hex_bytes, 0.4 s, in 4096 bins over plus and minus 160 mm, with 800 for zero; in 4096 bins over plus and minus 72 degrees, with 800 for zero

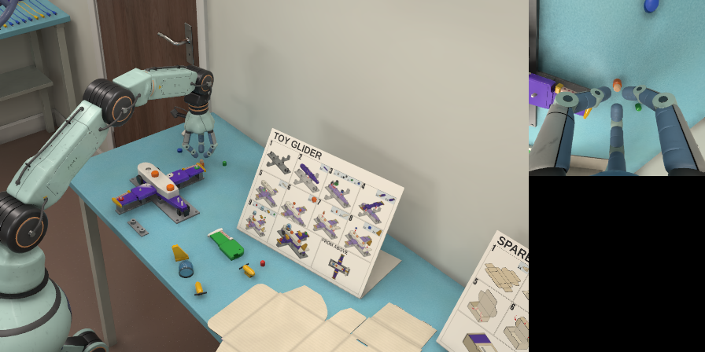R -191 1243 1896, 0 100 -1, 85 0 52, 19, tips 0 -18 145, 15 9 145, -15 9 145. Base. Camera 1300, 0 57 82, 100 0 0

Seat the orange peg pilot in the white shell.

7FF80981C800800800D4C8007A882C87683A83578F83B836800800800
